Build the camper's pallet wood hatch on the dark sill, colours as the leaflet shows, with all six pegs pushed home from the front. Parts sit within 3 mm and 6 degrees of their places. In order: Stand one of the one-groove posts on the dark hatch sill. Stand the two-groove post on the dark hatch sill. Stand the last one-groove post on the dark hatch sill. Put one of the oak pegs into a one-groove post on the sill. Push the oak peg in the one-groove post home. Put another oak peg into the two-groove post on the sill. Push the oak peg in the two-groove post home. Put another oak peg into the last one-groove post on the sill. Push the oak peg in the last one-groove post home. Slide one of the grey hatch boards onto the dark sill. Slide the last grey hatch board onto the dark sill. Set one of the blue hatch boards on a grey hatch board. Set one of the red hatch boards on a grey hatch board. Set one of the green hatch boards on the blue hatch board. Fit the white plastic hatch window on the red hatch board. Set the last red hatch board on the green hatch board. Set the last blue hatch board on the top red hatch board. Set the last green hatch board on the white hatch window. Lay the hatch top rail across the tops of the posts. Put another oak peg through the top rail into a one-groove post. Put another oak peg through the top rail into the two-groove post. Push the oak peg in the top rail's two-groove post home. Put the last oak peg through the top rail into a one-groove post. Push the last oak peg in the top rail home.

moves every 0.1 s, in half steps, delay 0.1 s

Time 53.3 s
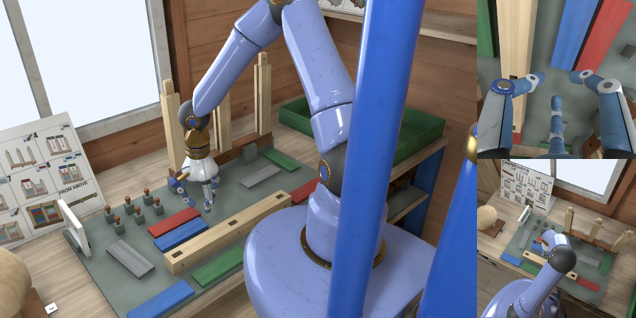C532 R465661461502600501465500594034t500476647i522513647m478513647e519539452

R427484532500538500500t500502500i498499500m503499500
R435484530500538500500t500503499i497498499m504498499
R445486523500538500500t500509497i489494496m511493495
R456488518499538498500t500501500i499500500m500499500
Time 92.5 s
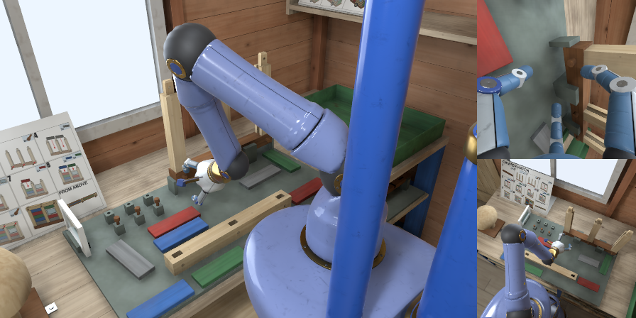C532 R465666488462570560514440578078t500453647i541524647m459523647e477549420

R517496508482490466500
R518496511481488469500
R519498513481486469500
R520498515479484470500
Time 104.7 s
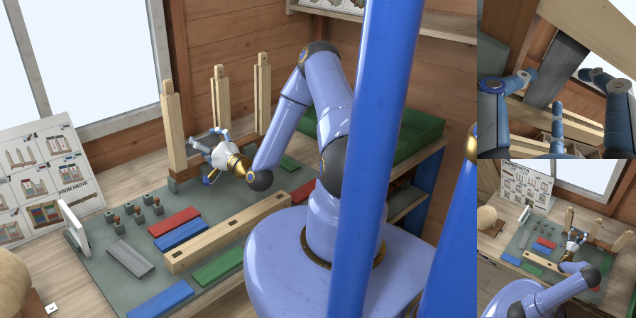C532 R467649513436500577499400500074t500456647i538524647m461524647e541576476

R519500474496500502500m497501500
R521496464492498502500t500498500
R508494461480498500500t500501500i501499500m500499500
R492498464471496500500
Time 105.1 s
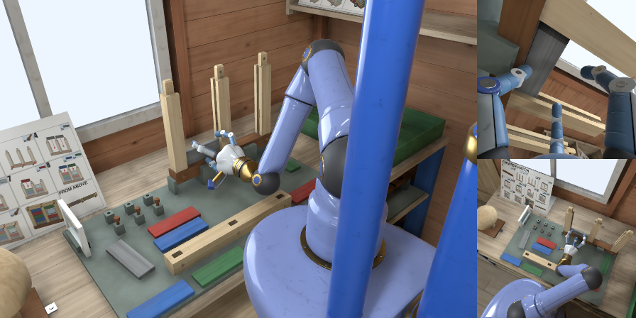C532 R470649506436506576499400507079t500452647i540524647m460524647e544573475

R482500466465494501500e514458487
R481498465461494501500e517454483
R481498465461494501500
R481500465461494501500
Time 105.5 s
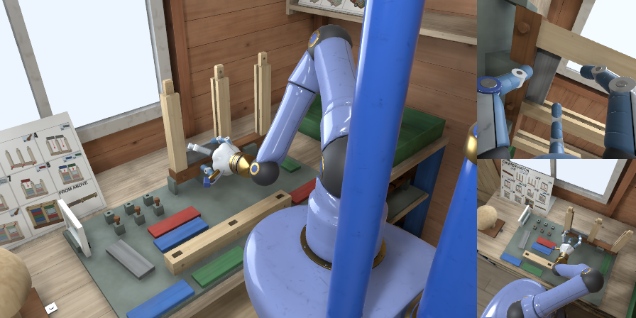C532 R466649498433527569499407536078t500453647i541523647m459524647e546564472

R481500465460492499500
R481500465460492499500
R482500466461494501500
R481502465460494499500
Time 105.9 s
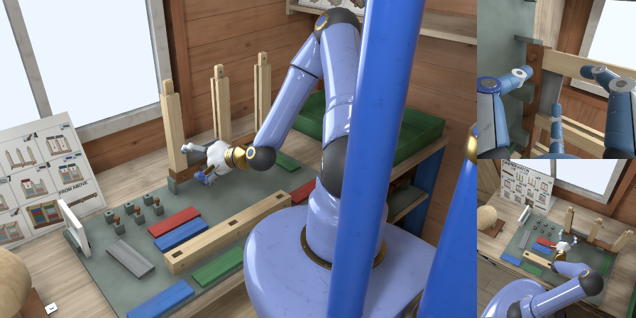C532 R462650491430543557498419558078t500453647i541523647m459524647e548555468

R481502463460494499500
R479500464460496499500
R479502464459498497500
R478504462460500494500
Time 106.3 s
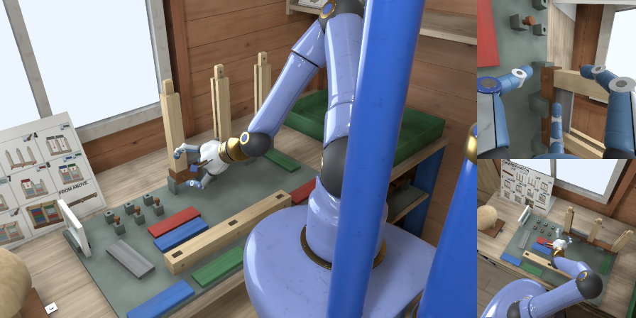C532 R458651482430560539496442582078t500453647i541523647m459524647e549549464

R477506460460502494500
R475506461462504494500
R475506461462506489500
R474508459463510486500
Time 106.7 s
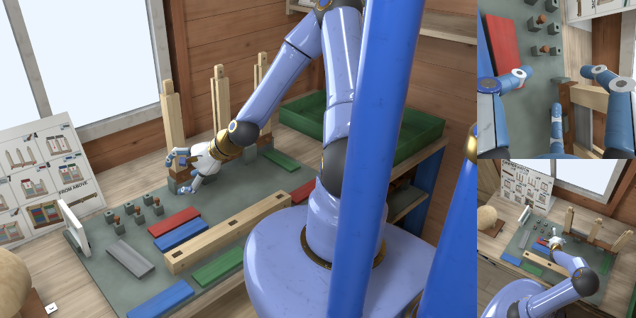C532 R453653474434571525496464593078t500453647i541523647m459524647e544544461

R474510459465512486500
R475510461466514485500
R475510461469516481500
R474512459470518479500
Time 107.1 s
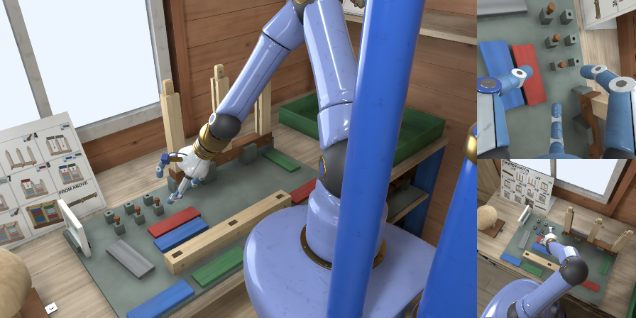C532 R448656465445582512504488599078t500453647i541523647m459524647e530537454

R471514456472520478500
R471516456475522479500
R467518453478524477500
R467518452480526476500
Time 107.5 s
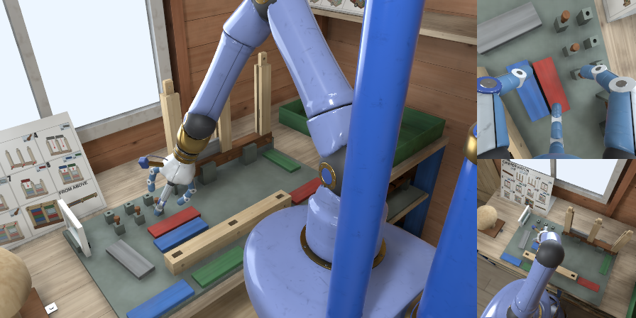C532 R442660454461592502521507597078t500453647i541523647m459524647e508533439

R466520450485526476500
R468522451489528476500
R467526449493530475500
R465526448494530474500
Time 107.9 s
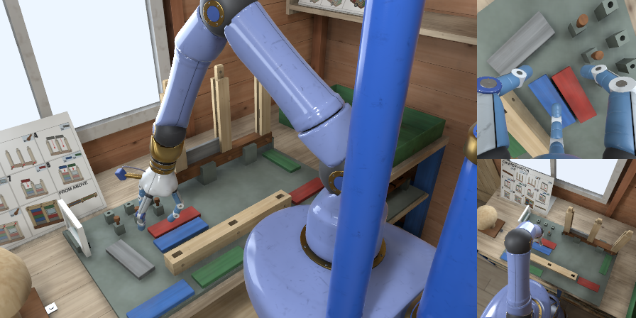C532 R435665444477597500543510590078t500453647i541523647m459524647e488536418

R466526450497530475500
R467526452497530475500
R470524454498528477500
R475522461498524481500
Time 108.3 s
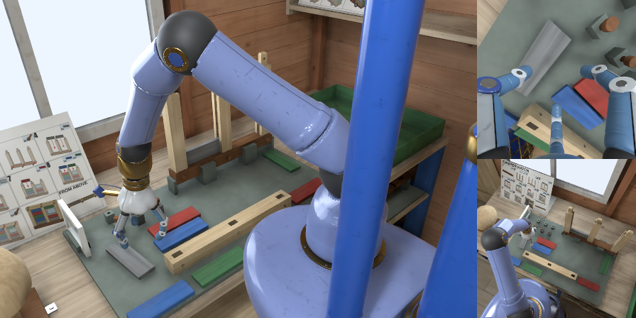C532 R429669435493600500560504580078t500453647i541523647m459524647e475546399

R482516471498518486500
R487510482499512489500
R493506490500506496500
hold
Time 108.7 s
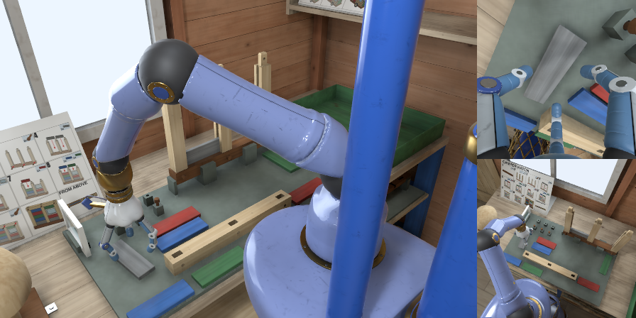C532 R426672431501600500568499574078t500453647i541523647m459524647e471551394

hold
hold
R499514498
R499526498498500501500
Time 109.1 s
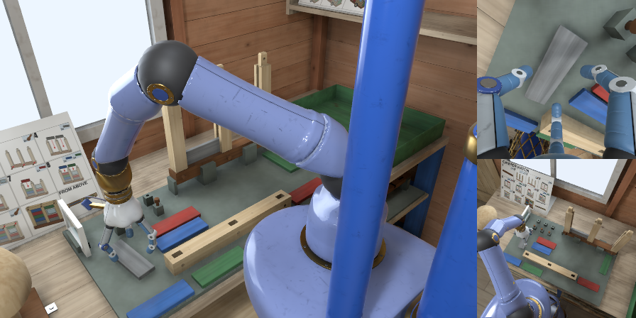C532 R426674430501600500568500574078t500453647i541523647m459524647e470552394

R498532501
R498528501
R502516499
R502504499
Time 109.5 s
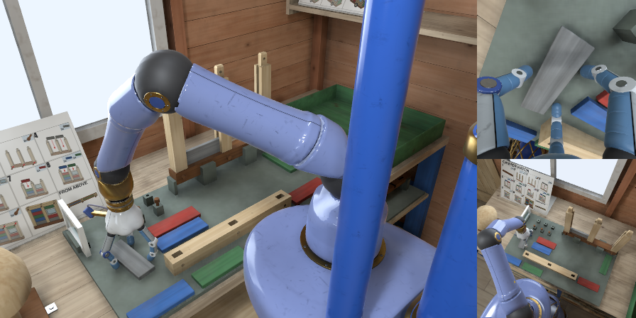C532 R426678430500600499568500574078t500453647i541523647m459524647e468555396

hold
hold
Rt500513500i492496500m506496500
Ri490494499
Ri490494499
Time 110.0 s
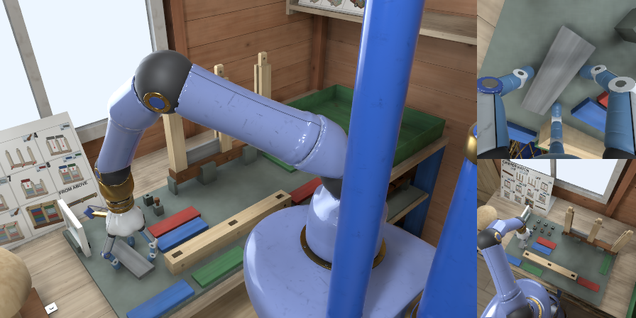C532 R426678430500600499568500574066t500461648i535521647m463522647e468555396

Rt500508499i490494498m505497499
Rt500512497i492493498m506495498
Rt500516496i494492498m507494498
Rt500518495i499491499m506492498
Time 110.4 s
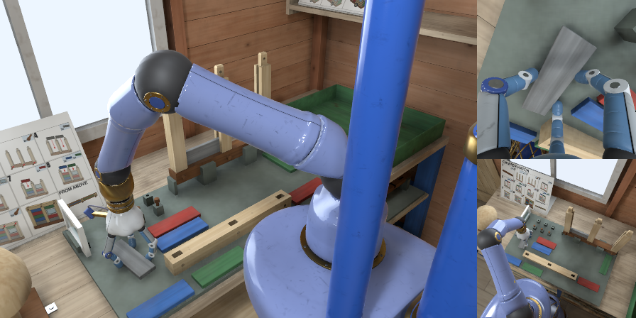C532 R426678430500600499568500574060t500463647i530521646m467522646e468555396

Rt500518494i502491499m505490498
Rt500519494i505493499m504488498
hold
hold
R501484502
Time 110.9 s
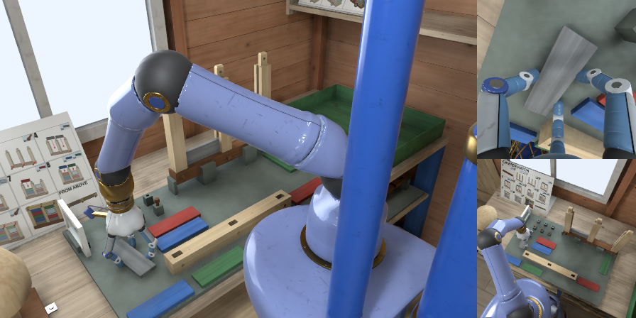C532 R426678430500600499568500574061t500464647i533522646m467523646e468555396

R503466505503498501500
R516448519509492500500
R528438536517486499500
R540432552526482499500
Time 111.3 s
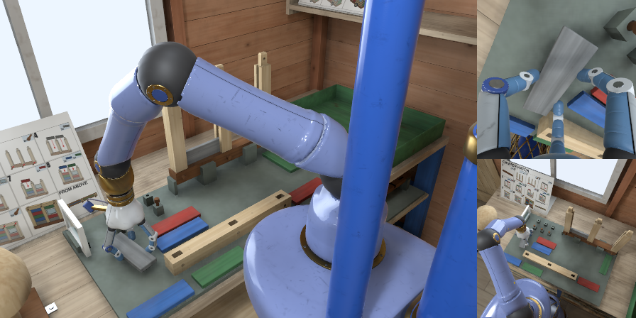C532 R429669435500600506564496577061t500464647i534522646m467523646e473548393

R548432561530478499500
R553432566532476498500
R553432568533478500500
R551432567535478499500
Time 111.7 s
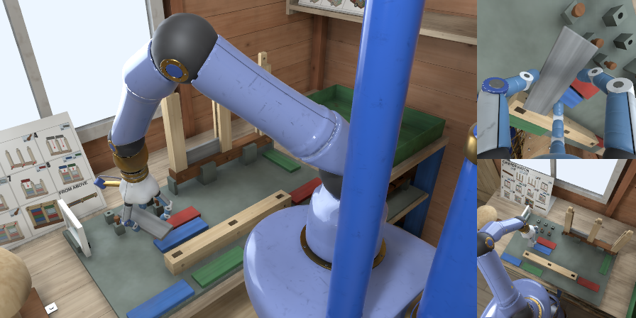C532 R438656447497597524552481583061t500464647i534522646m467523646e481537388

R551432567534476497500
R552432569534476497500
R552430569535476499500
R549428568535476499500
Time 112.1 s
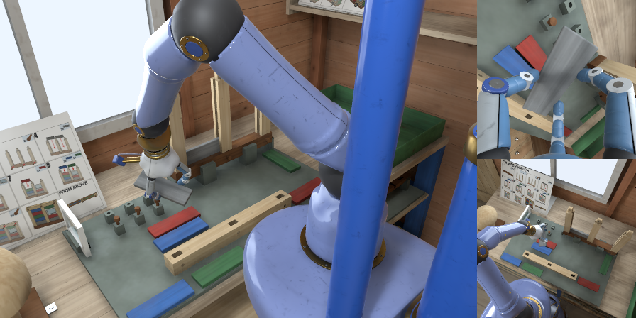C532 R449642461491589545538461584061t500464647i534521646m467523646e490530384

R549428568534476497500
R547426568534476497500
R545424569533476500500
R543420568533476500500
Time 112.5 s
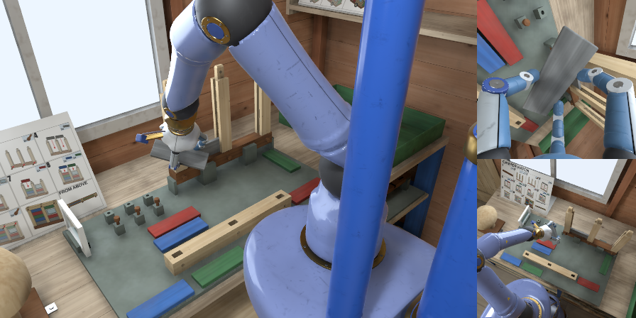C532 R460624478480575564521440577061t500464647i534521646m467523646e499524382

R543418568533476500500
R542420567535476499500
R543426568535478499500
R545436574536478501500
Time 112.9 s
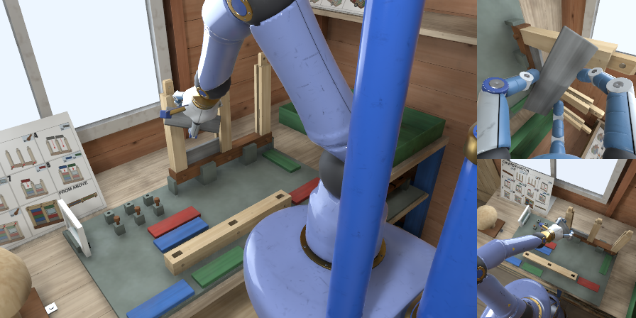C532 R467609490470561574510425566061t500464647i534521646m467523646e507519385

R551446578534478502500
R557458580534480502500e499500560
R559468580537480503500e475514569
R559480580537480505500e453532588
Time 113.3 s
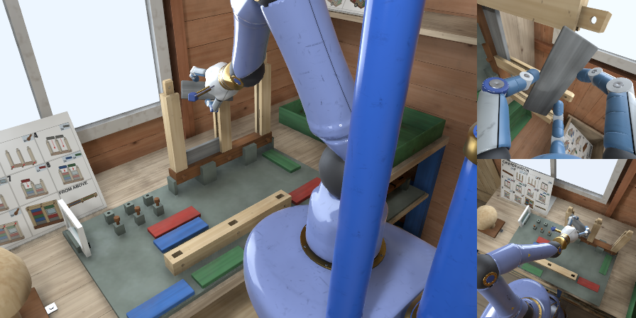C532 R478598507457541580502412547061t500464647i534521646m467523646e508518398

R566486584536482506500e442546608
R568494585536482506500e444562627
R568498585536482506500e462574641
R565500578533484505500e484576633
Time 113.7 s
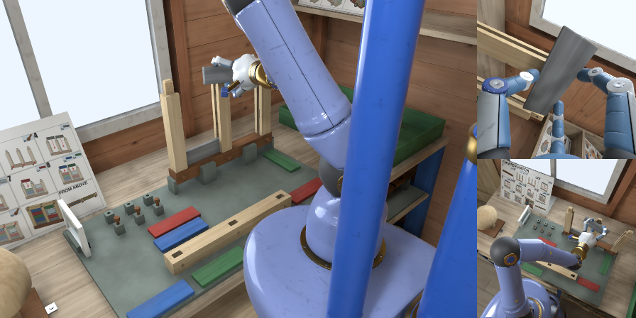C532 R491595524445519581500403522062t500464647i534522646m467523646e498530423

R557500566529486504500e503568616
R542500547521490503500e510552584
R528500531514494502500e510536555
R514498516
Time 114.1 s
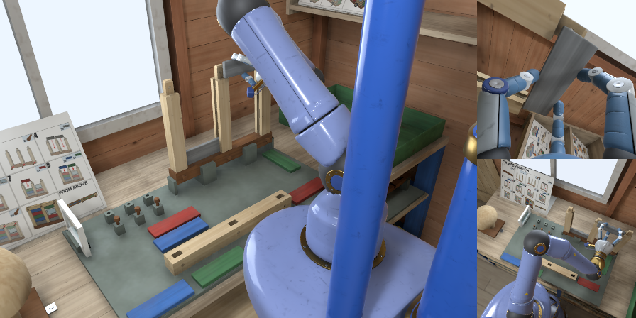C532 R502595537437503578501400504062t500464647i534522646m467523646e499541441

R504498505503498501500
R500500500501500502500
hold
hold
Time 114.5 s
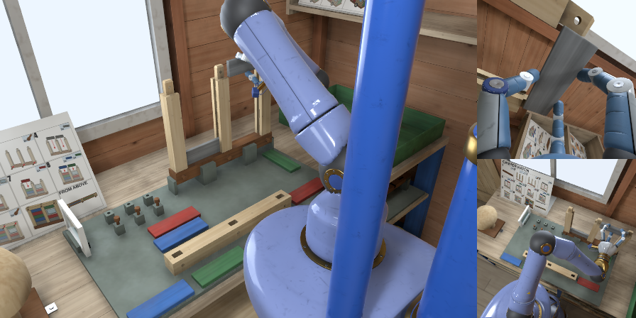C532 R502594538437501577502400503062t500464647i534522646m467523646e499542442

R494500505
R490500511502500499500
R487502515
R488502517
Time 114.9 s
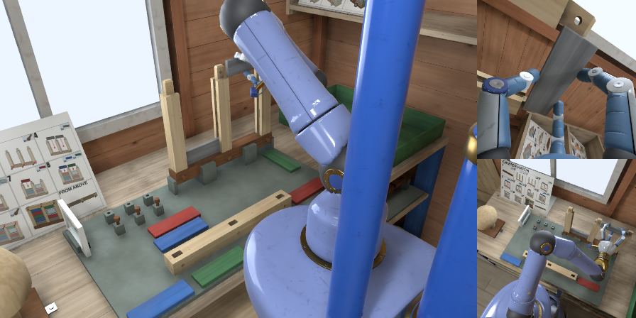C532 R501595539437501577501400502062t500464647i534522646m467523646e499543443

R487500515500502500500
R488500512
R493500508
hold
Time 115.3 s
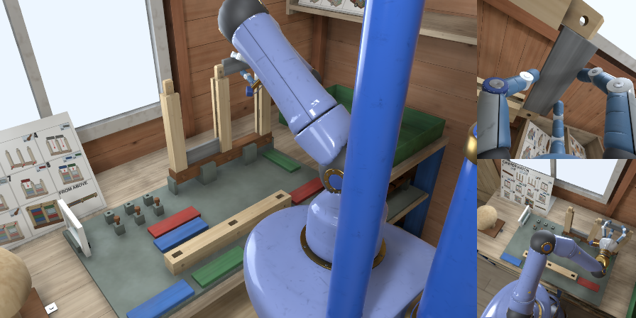C532 R498595542437501578501400502062t500464647i534522646m467523646e498544443

R500504500
R501510497
R502514499
R501512502
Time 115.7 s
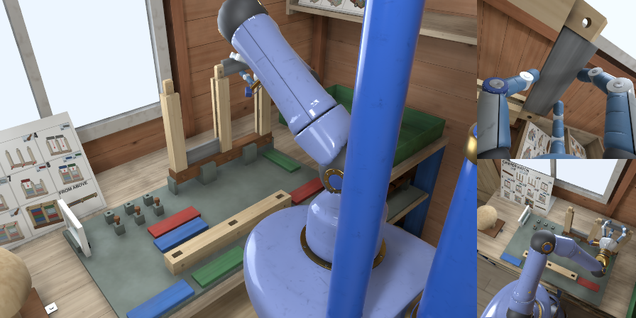C532 R498597542437501578501400502062t500464647i534522646m467523646e498545444

R500506500
hold
hold
hold
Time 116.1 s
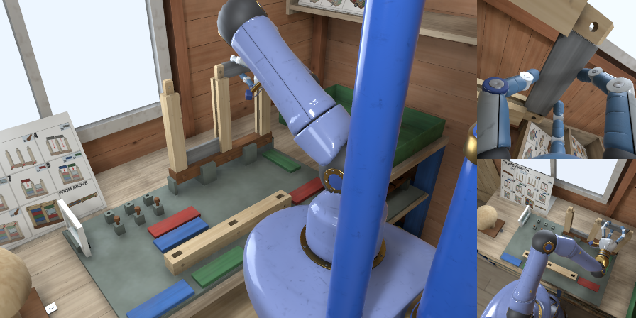C532 R498598542437501578501400502062t500464647i534522646m467523646e498545444

R500514500
R500530500
R500552500e489540525
R500568500e488554532
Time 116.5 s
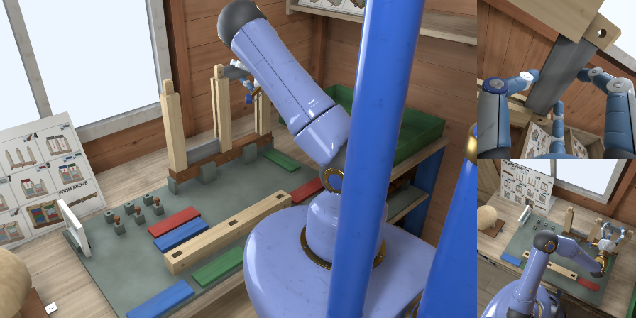C532 R498606542437501578501400502062t500464647i534522646m467523646e497549447

R500580500e491560537
R502584499e495564537
R502588499e497566537
R500588500e498568534
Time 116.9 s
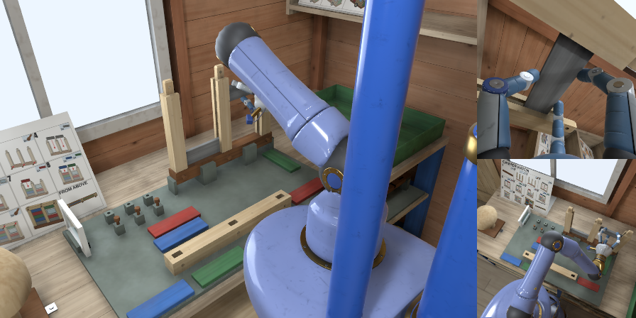C532 R498623542437501578501400502062t500464647i534522646m467523646e495563455

R501586497e501566530
R501586497e505568529
R502580499e505568524
R502572499
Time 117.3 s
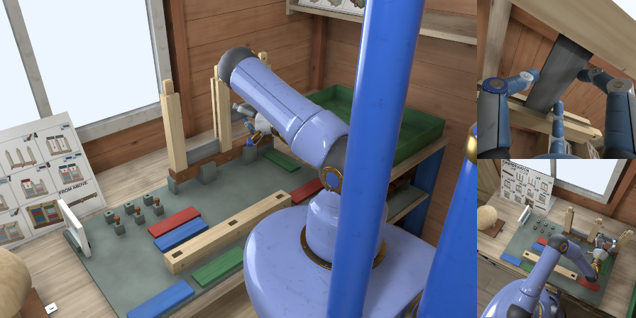C532 R499641542437500578501400502062t500464647i534522646m467523646e496577461

R499556498
R499536498500500500500
R502518499
hold
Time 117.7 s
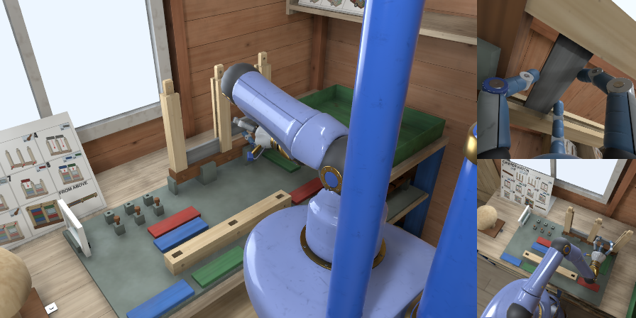C532 R498648542437500578501400502062t500464647i534522646m467523646e497584463

hold
hold
hold
Rt500501500i500499500m502495499
Rt500501500i499500500m500500501
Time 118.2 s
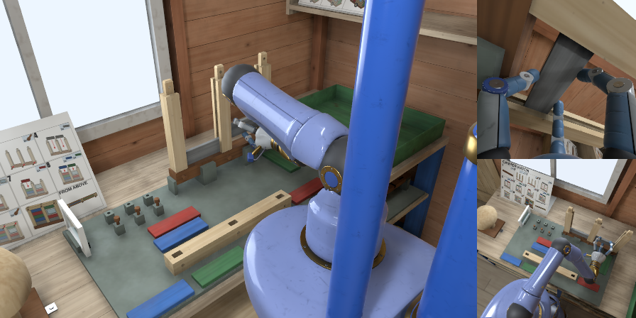C532 R499648542437501578501400502062t500463647i534522646m467523646e497584463

R501500497t500499500i501500500m499501500
R503500497t500500499i502501500m498501500
R504502494t500499499i503501500m498501499
R507504492t500498500i504501500m497501500
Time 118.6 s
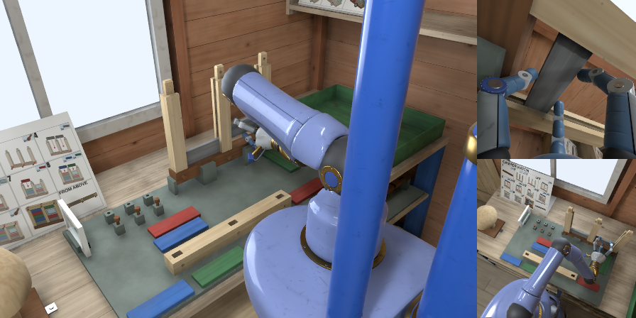C532 R499648541437501578501400502066t500461647i535523646m466524646e497584463

R511504486t500490500i507503500m493502500
R513502481t500490500i505502501m495500501
R511498466497500497500t500493499i503500500m496499500
R503492450492500493500t500499500i501499501
